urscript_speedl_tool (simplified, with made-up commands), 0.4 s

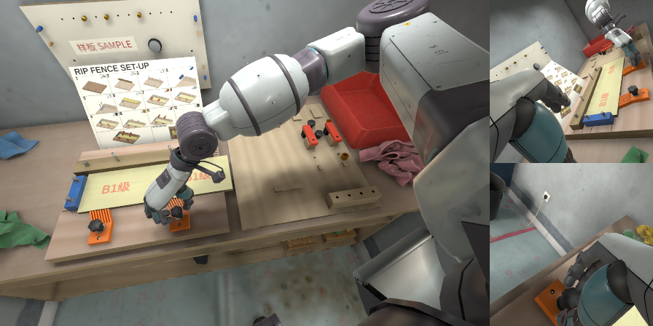R -192 564 248, 0 100 1, -84 1 -54, 36, tips 21 30 153, 33 87 154, 9 86 154. L -710 412 186, 26 94 23, -71 35 -62, 119, tips 21 14 152, 30 -130 154, 6 -130 154. Base. Head -27 54. Camera 653, 0 81 59, 100 0 0

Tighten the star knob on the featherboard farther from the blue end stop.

right: speedl(in_tool([-0.001, 0.001, -0.001, -0.01, 0.00, -1.27]), a=5)
right: rq_move(204)
right: set_thumb([0.000, 0.019, -0.001])
right: set_index([-0.002, -0.017, 0.002])
right: set_middle([0.001, -0.016, 0.000])
left: speedl(in_tool([0.000, 0.000, 0.000, 0.00, 0.00, 0.00]), a=5)
left: rq_move(0)
left: set_thumb([0.000, 0.000, 0.000])
left: set_index([0.000, 0.000, 0.000])
left: set_middle([0.000, 0.000, 0.000])
set_base([0.000, 0.000, 0.000])
set_head([0.00, 0.00])
